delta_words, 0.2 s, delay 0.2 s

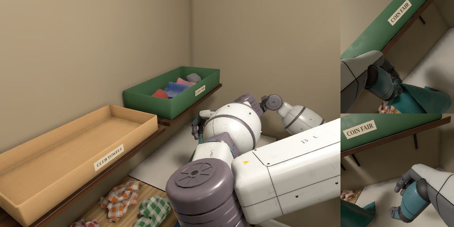R 276 548 1005, -62 66 -43, -62 -7 78, 44, tips 21 26 153, 30 90 155, 6 90 154. L 109 475 799, -35 93 11, 61 31 -73, 1, tips 22 -48 152, 30 -69 154, 5 -69 153. Base. Camera 1518, -2 41 91, 100 5 0

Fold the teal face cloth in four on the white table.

R left 1 up 12 near 25 tipnear 4 ccw 1 tipleft 4 close 1t500501500m500499500 L right 14 up 64 near 1 tipnear 5 ccw 1 tipleft 2 close 1t501491497i500506498m500501499 B500500500
